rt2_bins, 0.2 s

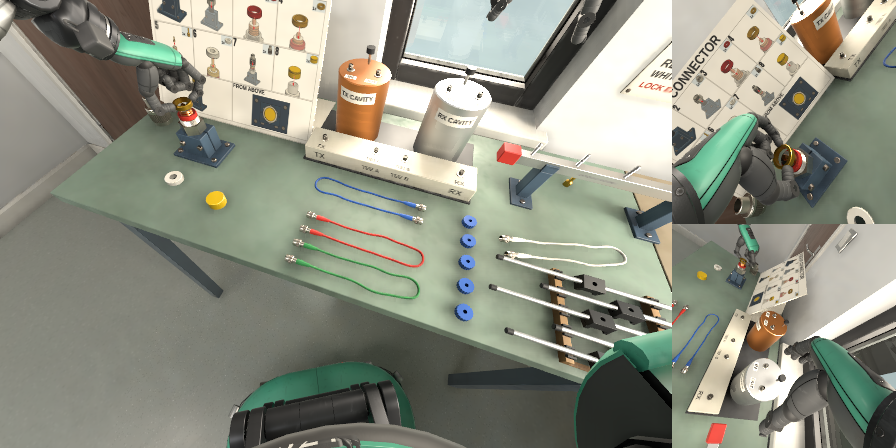R 562 -379 282, 1 1 -100, 70 71 1, 96, tips 15 -12 123, 21 106 124, 4 106 125, -13 107 122, -28 104 102. L 685 185 110, 3 0 -100, -64 77 -2, 18, tips 17 -23 107, 17 -68 108, 6 -44 66, -10 -42 59, -21 -41 53. Base. Camera 182 -15 420, 52 -13 -84, -17 -98 4

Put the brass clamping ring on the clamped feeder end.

0 128 128 128 128 128 128 0 128 128 128 128 128 128 128 128 128 128 128 128 128 128 128 128 128 121 128 127 128 217 128 128 128 128 128 128 128 128 128 128 128 128 128 128 128 128 128 128
